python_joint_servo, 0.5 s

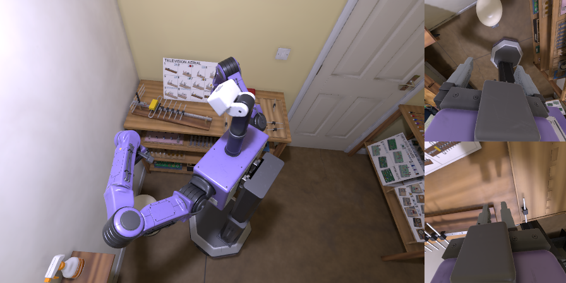R joints 134 9 -31 104 41 -41 23, 434 -463 112, 1 1 -100, -91 -41 -1, 26. L joints 170 53 27 126 -24 -94 73, 380 251 323, 0 0 -100, 0 -100 0, 94. Torso joints 785. Base. Camera -123 451 1233, 29 -47 -83, -80 -59 6
right.servo_j([2.338, 0.150, -0.542, 1.821, 0.718, -0.715, 0.397])
right.gripper.move(0.026)
left.servo_j([2.962, 0.925, 0.471, 2.207, -0.422, -1.646, 1.280])
left.gripper.move(0.094)
torso.move(0.785)
base.move(0.000, 0.000, 0.000)

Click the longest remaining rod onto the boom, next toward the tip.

right.servo_j([2.420, 0.490, -0.810, 1.785, 0.623, -0.681, 0.051])
left.servo_j([2.961, 0.924, 0.471, 2.208, -0.423, -1.645, 1.280])
base.move(0.000, 0.000, 0.001)
